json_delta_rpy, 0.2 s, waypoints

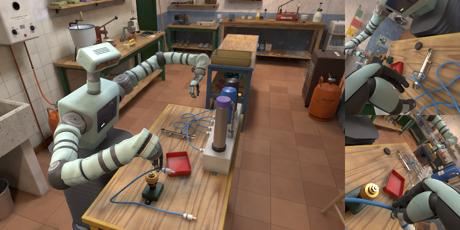R 511 -296 1058, 11 0 -99, -8 100 -1, 1, tips 13 29 106, 21 43 106, 6 44 107. L 509 326 1062, 19 -7 -98, 35 94 0, 22, tips 13 -22 104, 20 -57 105, 5 -57 105. Base. Camera 772 -902 1662, -27 82 -50, 95 31 -2

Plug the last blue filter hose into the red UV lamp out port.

{"right": {"position": {"x": 7.6, "y": 137.9, "z": 37.0}, "rotation": {"roll": 0.7, "pitch": 0.1, "yaw": -1.7}, "grip": 0.00, "thumb": {"thumb_x": 6.0, "thumb_y": 45.0, "thumb_z": -28.0}, "index": {"index_x": -7.3, "index_y": -21.8, "index_z": -12.0}, "middle": {"middle_x": -3.6, "middle_y": -22.5, "middle_z": -15.0}}, "left": {"position": {"x": 0.7, "y": 0.3, "z": -0.6}, "rotation": {"roll": -0.2, "pitch": -0.3, "yaw": -0.3}, "grip": 0.28, "thumb": {"thumb_x": 0.2, "thumb_y": 0.6, "thumb_z": 0.0}, "index": {"index_x": 0.0, "index_y": 0.2, "index_z": 0.0}, "middle": {"middle_x": 0.0, "middle_y": -0.7, "middle_z": 0.1}}, "base": {"forward": 0.4, "left": 0.0, "turn_left": -0.1}}
